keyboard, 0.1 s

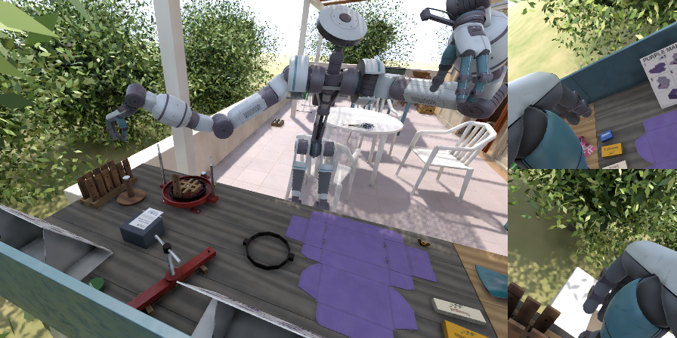R -661 462 1098, -7 100 2, -96 -8 28, 23, tips 21 36 153, 30 79 155, 6 79 154. L 548 109 668, 0 100 0, 13 0 99, 119, tips 21 14 152, 30 -130 154, 6 -130 154. Base. Camera 743, 2 49 87, 100 -4 0

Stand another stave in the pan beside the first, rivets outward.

R> a2 f18 w1
